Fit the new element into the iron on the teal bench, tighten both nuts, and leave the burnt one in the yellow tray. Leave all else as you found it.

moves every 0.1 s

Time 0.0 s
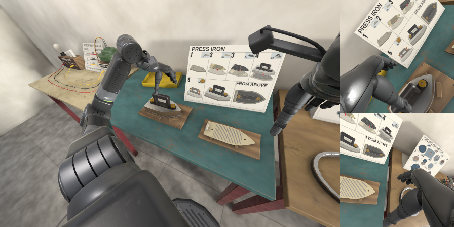C546 R561555293500600500577500563096t515488623i521606624m504606625r487607622l472604602e595512218 L486574367500600500423500436096t515512623i521394624m504394625r487393622l472396602e413575329 E550540

R500499498 L500499499
Lm500502500
Li498500500m500519499r500511501l500502501
R500499499 L500498498i496500500m500544485r500542494l502524507
Li495500500m502554462r502563467l506554496
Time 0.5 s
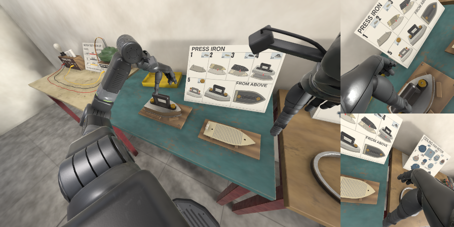C546 R561555293500600500577500563096t515488623i521606624m504606625r487607622l472604602e595512218 L486574367500600500423500436085t515512623i518395624m504430616r487425619l473413608e413575329 E550540

Lm502539457r503549448l507560468
Li498500500m502516471r502521458l505536455
Ll501510466
Lm500501494
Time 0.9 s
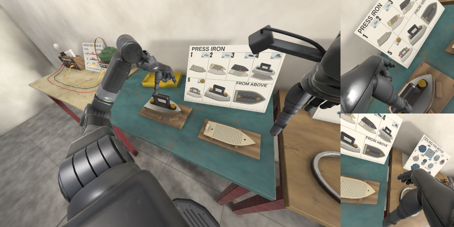C546 R561555294500600500577500563096t515488623i521606624m504606625r487607622l472604602e595512218 L486574367500600500423500436072t515512623i515395624m506456579r490461570l478462564e413575329 E550540

Lm500500495r500500498l500498495
Rm500498500 Lr500500498l500499497
Ri498500500m500481499r500489501l500498501 Lr500500498l501500498
Ri496500500m500456485r500458494l502476507 Lr500500498
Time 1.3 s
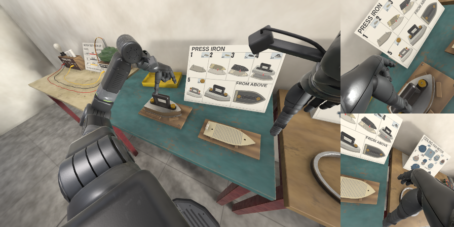C546 R561555294500600500577500563096t515488623i520606624m504593625r487598623l472602604e595512218 L486574367500600500423500437072t515512623i515394624m506456574r490461568l479461560e413575329 E550540

Ri495500500m502446462r502437467l506446496
Rm502461457r503451448l507440468
Ri498500500m502484471r502479458l505464455 Lr500499499
Rl501490466
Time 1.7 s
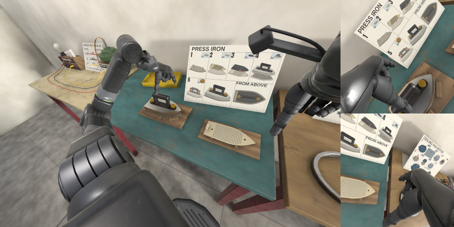C546 R561555294500600500577500563072t515488623i516605624m506544580r490539572l479538569e595512218 L486574367500600500423500436072t515512623i515394624m506456574r490460567l479461560e413575329 E550540

Rm500499494
Rm500500495r500500498l500502495
Rr500500498l500501497 E491499
Rr500500498l501500498 E467498
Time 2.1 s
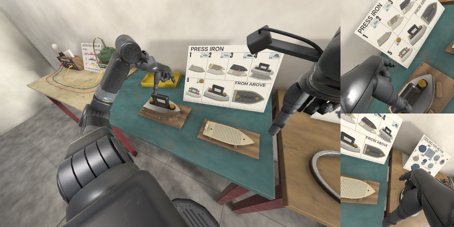C546 R560555295500600500576500565072t515488623i515606624m506544574r490539569l478539560e595512220 L484574366500600500424500435072t515512623i515394624m506456574r490460566l479461560e411575328 E549540

Rr500500498 E433496
E400494
E377492
Rr500501499 E369491
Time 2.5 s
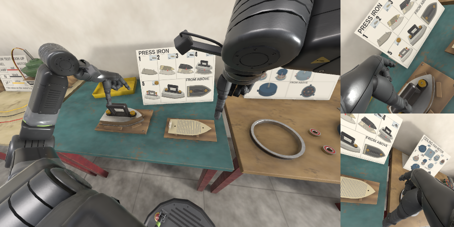C547 R527555313500600500543500590072t515488623i515606624m506544574r490539567l479539560e590512259 L429573348500600500457500410072t515512623i515394624m506456574r490460566l479461560e378575283 E525539

E377492
E400494
E436496
hold
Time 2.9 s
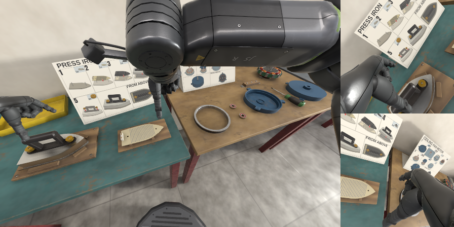C547 R491555317500600500504500600072t515488623i515606624m506544574r490540567l479539560e570512292 L387574311500600500496500400072t515512623i515394624m506456574r490460566l479461560e365575231 E501537

hold
hold
hold
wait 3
B500504502
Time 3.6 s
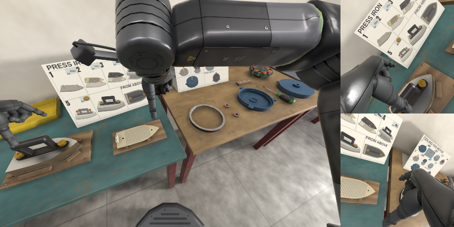C547 R489555317500600500502500600072t515488623i515606624m506544574r490540567l479539560e568512294 L385574308500600500498500400072t515512623i515394624m506456574r490460566l479461560e365575228 E500537

B499511507
B498521513
B496530519
B495538525
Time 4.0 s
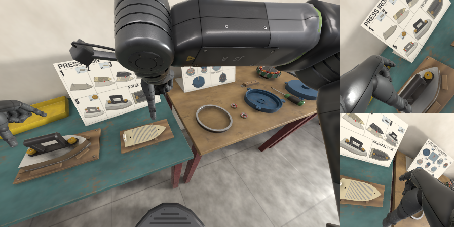C547 R488555317500600500502500600072t515488623i515606624m506544574r490540567l479539560e567512294 L384573308500600500498500400072t515512623i515394624m506456574r490460566l479461560e364575227 E500537

B494545530
B494551533
B493555535
B492558537
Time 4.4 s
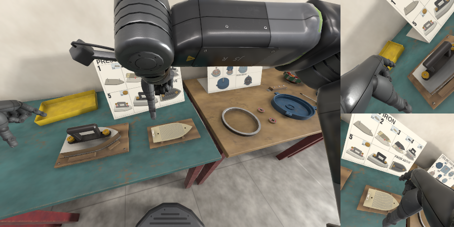C547 R489555317500600500502500600072t515488623i515606624m506544574r490540567l479539560e567512294 L385574308500600500498500400072t515512623i515394624m506456574r490460566l479461560e365576228 E500537

B492560538
B492560538
B492558538
B493554535
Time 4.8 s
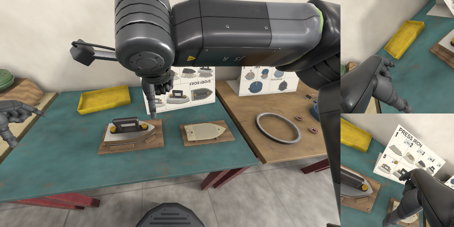C547 R489555317500600500502500600072t515488623i515606624m506544574r490540567l479539560e569512294 L385574308501600500498500400072t515512623i515394624m506456574r490460566l479461560e366575228 E500537

B494549532
B495543528
B495537524
B496529518
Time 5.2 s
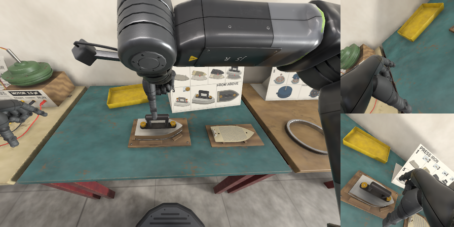C547 R490555317500600500502500600072t515488623i515606624m506544574r490540567l479539560e569512294 L386574308500600500498500400072t515512623i515394624m506456574r490460566l479461560e366575228 E500537

B498520512
B499510506
hold
hold
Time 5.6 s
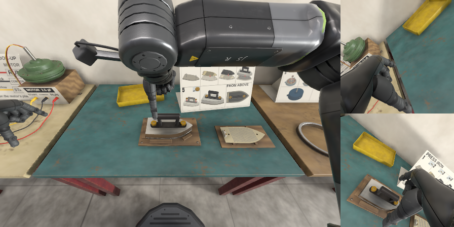C547 R490555317500600500502500600072t515488623i515606624m506544574r490540567l479539560e570512294 L386574308500600500498500400072t515512623i515394624m506456574r490460566l479461560e366575228 E500537

hold
hold
hold
hold
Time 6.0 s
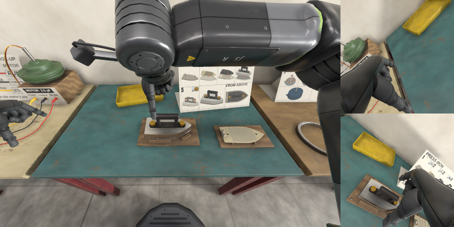C547 R489555317500600500502500600072t515488623i515606624m506544574r490540567l479539560e568512294 L385574308500600500498500400072t515512623i515394624m506456574r490460566l479461560e366575228 E500537

hold
R503500499 L503499499500500500500
R509504502500500502500t500506502i500495502 L511503496500500498500t500494502i500505502
R517510505500500504500t500511502i500489502 L521509493500500495500t500489502i500511502
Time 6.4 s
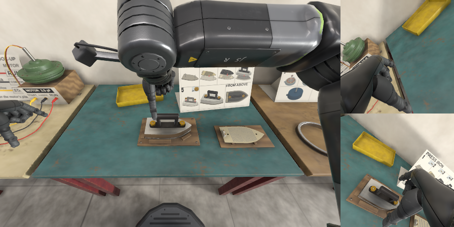C546 R490556318499600500502500600070t515489623i515604624m506544574r490540567l479539560e570513294 L386574307501600500498500400070t515511623i515396624m506456574r490460566l479461560e366576228 E500537

R528517509500500507500t500511501i500489501 L534516490500500491500t500489501i500511501
R536522512500500508500t500511500i500488500 L543520488500500489500t500489500i500512500
R541526514500500509500t500509499i500490499 L549522488500500487500t500491499i500510499
R542527514500500510500t500510500i500489500 L551520491500500486500t500490500i500511500
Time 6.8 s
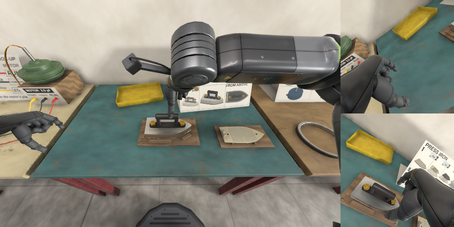C547 R503564322489599500502500600047t515504625i515588625m506544574r490540567l479539560e587523292 L403582303516599500498500400047t515496625i515412625m506456574r490460566l479461560e370586226 E500537

R541528514500500511500t500511500i500488500 L553517497500499485500t500489500i500512500
R539529514500500510500t500511500i500495500 L554513502500499486500t500489500i500505500
R530531512500499509500i500495500 L555507509500500491500i500505500
R519532510500499508500t500502500 L555502514t500498500e491480531
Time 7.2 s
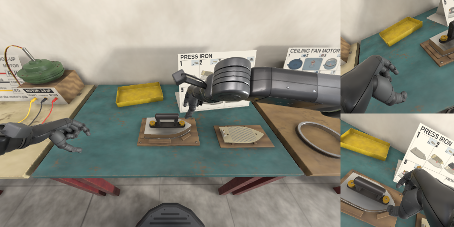C546 R517577328475597500501500600029t515517625i515578625m506544574r490540567l479539560e606537284 L425588303533594499499500400029t515483625i515422625m506456574r490460566l479461560e372591229 E500537

R506529506500500505500t500502500 L549498518501500500500t500498500e492475543
R498525503t500507499i500492499m500500499r500500499l500500499 L542495519501500501500t500493499i500508499m500500499r500500499l500500499e505490552
R493521501t500501500i500498500m501500500l500501500 L539492523t500499500i500502500m501500500l500499500e520504561
R491518500i500501500m500500501 L543488528500500501500i500499500m500500501e533510570
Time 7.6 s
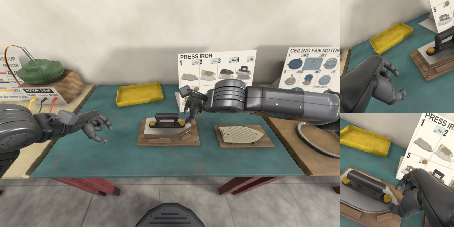C547 R517588330471596500501500600022t515521624i516572625m506544574r490540566l479539559e608544284 L444587311532595499498500400022t515479624i515428625m506456574r490460566l479461559e374586250 E500537

R492513499m500500501 L546486531m500500501e541506571
R496506499 L547485532501500502500
Rl500499500 L546489530l500501500
L544496526501500502500
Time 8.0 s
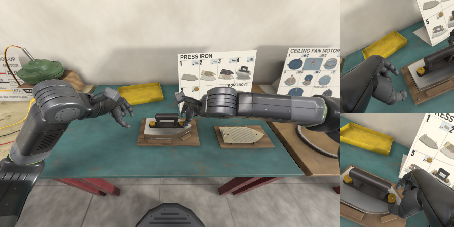C547 R515592330471596500501500600026t515518625i515575625m506544575r490540566l479539560e606546285 L463582324530595499498500400026t515482625i515425625m506456575r490460566l479461560e392587276 E500537

L540505520
L533514513
L526519507
L519520502
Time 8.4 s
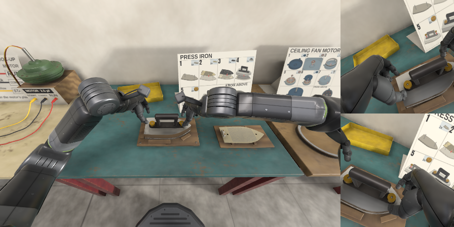C547 R515592330471596500501500600026t515518625i515575625m506544575r490540566l479539560e606546285 L477587330529596499498500400026t515482625i515425625m506456575r490460566l478461560e404589284 E500537

L513515500
L506507499
hold
hold
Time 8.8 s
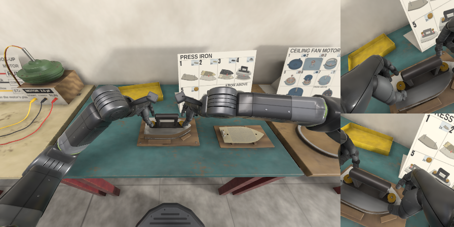C547 R515592330471596500501500600026t515518625i515575625m506544575r490540566l479539560e606546285 L480591330529596500498500400026t515482625i515425625m506456575r490460566l478461560e406592284 E500537

hold
hold
hold
R500498499 L499498499
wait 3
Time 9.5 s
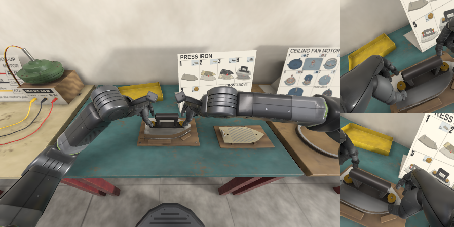C547 R515591330471596500501500600026t515518625i515575625m506544575r490540566l479539560e606546285 L480591330529596500498500400026t515482625i515425625m506456575r490460566l478461560e405592284 E500537

Le495493502
Le485481503
Le479470504
L500498499e477465504
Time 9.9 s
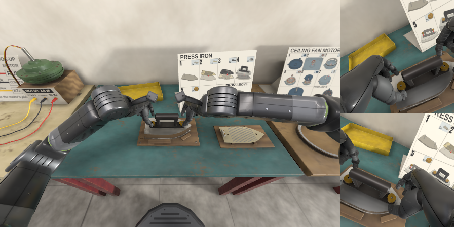C547 R515591330471596500501500600026t515518625i515575625m506544575r490540566l479539560e606545285 L480591330529596500498500400026t515482625i515425625m506456575r490460566l478461560e400585285 E500537

Le480464503
Le482464502
Le485464501
Le487464501
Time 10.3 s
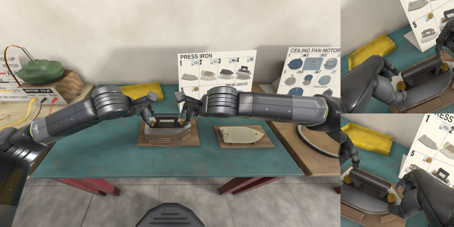C547 R515591330471596500501500600026t515518625i515575625m506544575r490540566l479539560e606546285 L480591330529596500498500400026t515482625i515425625m506456575r490460566l478461560e393570286 E500537

Le489464500
Le493472500
hold
hold
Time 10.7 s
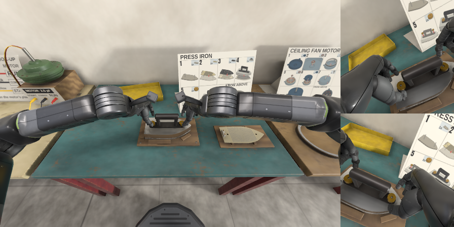C547 R515591330471596500501500600026t515518625i515575625m506544575r490540566l479539560e606546285 L480591330529596500498500400026t515482625i515425625m506456575r490460566l478461560e390559286 E500537

hold
R499500499t500501500 L499500499t500499500
R499506499t500503500i500499500 L499507499t500497500i500501500
R499514499501500500500t500508499i500494499m500500498r500501499l500501499 L499514499t500492499i500506499m500500498r500500499l500499499
R499517499t500502500i500499500m500500499r500501500l501500500 L499518499t500498500i500501500m500500499r500500501l501500500
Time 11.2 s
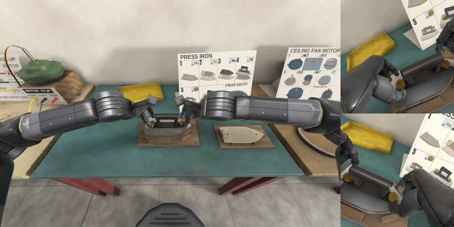C547 R514595330471596501501500600020t515523624i516572625m506544574r490540565l478539559e606547285 L480595330529596500498500400020t515477624i515428625m506456574r490460565l478461559e390561285 E500537

R498515500t500506499i500495499m500500499r500500499l501500499 L499516499t500494499i500505500m500500499r500500499l501500499
R499509500t500501500i500500501m500500501r500500501l500500501 L499509499t500499500i500500501m500500501r500500501l500500501
Rt500503500i500494500 Lt500497500i500504500
Rt500503501i500497501r500500501 Lt500497500i500504500
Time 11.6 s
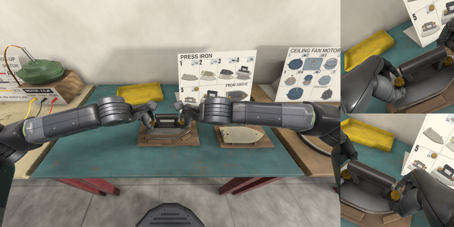C547 R514599330471596501501500600015t515526624i516569625m506544574r490540566l478539560e605550286 L480599330529596500498500400016t515474624i516430625m506457574r490460566l478461560e389563284 E500537

Rt500503500i500496500 L501499499i500505500
Rt500504500i500496500 Lt500497500i500504500
Rt500504499i500495499l501500499 Lt500501500i500501500
Rt501509497i501490497m500500497r500500497l501500497 Lt500496499i500505498m500500499r500500499l501500499
Rt501514496i502486496 Lt501492498i501509497m500500497r500500497l501500497
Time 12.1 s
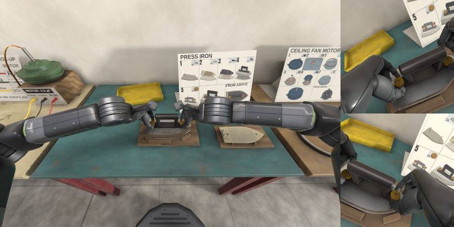C547 R514599330471596501501500600011t515529624i515566625m506544573r490540565l479539559e605550286 L480599330529596500498500400012t515472624i516434625m506457574r490460566l479461560e389563284 E500537

Rm500500497r500500497l501500497 Lt500496499i500505499
R500498499500498500500m500500497r500500497l501500497 L500499498500497500500t500496499i500505499m500500497r500500497l501500497
R500498499500485500500m500500497r500500497 L500498498500485500500m500500497r500500497e510499509
R500499500500472500500m500500497r500500497l500500498 L500499497500472500500t500495499i501506498m500500497r500500497l500500498
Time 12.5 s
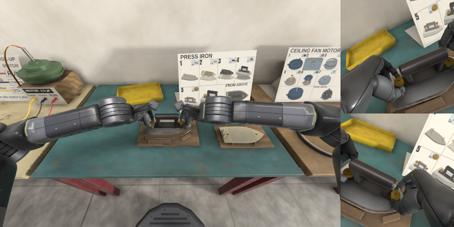C547 R514599330471596498493500600009t515530624i516565625m507544569r490540561l479539555e607550285 L480599330529596502507500400011t515471624i515434625m507456570r490460562l479461556e391563286 E500537

R500499501500464500500t501508498i501491498m500500497r500500497l500500498 L501499497500464500500i501507498m500500497r500500497l500500498
R500499501500461500500t500507498i501492498m500500497l500500498e506490494 L501499497500461500500t501493499i501509498m500500497r500500497l500500498e538503526
R499499501500461500500t500508498i501490497m500500497r500501498l500501498 L501499496500461501500t502492498i501510498m500500497l500499498e540492527
R499499500500464500500t500507498i501491498 L501499497500463501500t502494499i501508498e539481525
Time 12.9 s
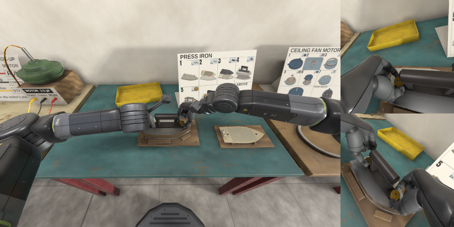C547 R514599330476596484444500583009t516530624i515565625m507544565r490540558l479540553e609546282 L480599330525595516556500417009t515469624i515435625m507456566r490460559l479460554e404563295 E500537

R499499499500475501500t500503499i501497499m500500501r499500500l500500501 L501499497500474501500t500498499i500503499m500500501r500499500l501500500e527481517
R499499499500487501500t499500500i501501500r500499501 L500498498t499501500i500499500m500500502r500500501l500501501e512484508
R499499498501506500500t499499500i500502500 L498499499499516500500t500502500i500499500e482483493
R500499497500522499500t500498500i500502500 L498499501499542500500
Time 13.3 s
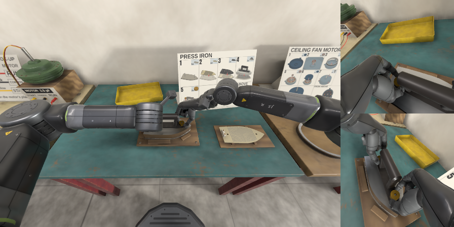C547 R514598330479596480430500571011t516529624i516566625m507544566r490540559l479540553e608547282 L480599330522596519567500426011t514470623i515432625m507456567r490460559l478461554e408556298 E500537

R500499496500531499500t500498500i500502500 L497499501500556500500
R500499497500535500500i500501500 L498498502500559500500
R500500497500540500500i500501500e494504505 L499498502500556499500
R500499498500545500500 L500498503501551499500
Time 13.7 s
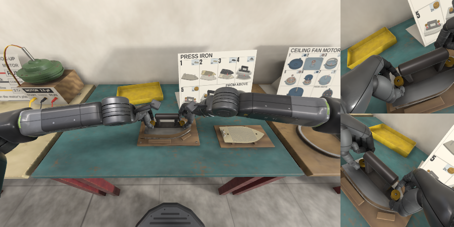C547 R514599330473596491471501596014t516527624i516569625m507544566r491540559l479540553e609546283 L480599330528596497495498400012t515471624i515432625m507456567r490460559l478461554e389554285 E500537

R500498498501551500500 L500498502501545499500
R499498497501556500500t499500500i499500500m500500508r500501507l500499506 L500498502501540499500t501501501i500499500m500500507r500499507l501500506
R498499496500559500500t499503500i499496500 L501497502501536498500t501500501i500502500
R498499496500558500500e438498531 L501497502500533498500t501494499i501507499m500500504r500499503l500500503
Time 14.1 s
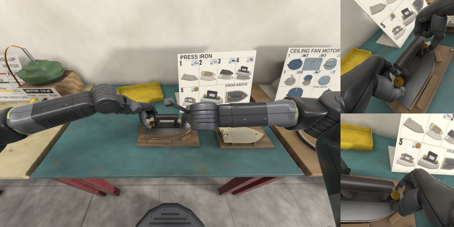C547 R514599330473595513545500589013t515528624i515569625m507543572r491540564l479539558e594548293 L480599330523596483441499419013t515472624i515432625m507457573r491460565l479461559e385554282 E500537

R499499497500542499500i500496500e452496521 L501498501500524499500t501488497i502513497m500500497r500500497l500500498
R500498498500521499500 L501498500501513499500t501486496i502513496
R502499499500489499500t501507498i501493498m500500498r499500499l501501499 L500498499501495500500m500500497r500500497l501499497
R502500501500461499500t502512497i502488497m500500497r499500497l501500497 L500498498500479500500m500500497r499500497
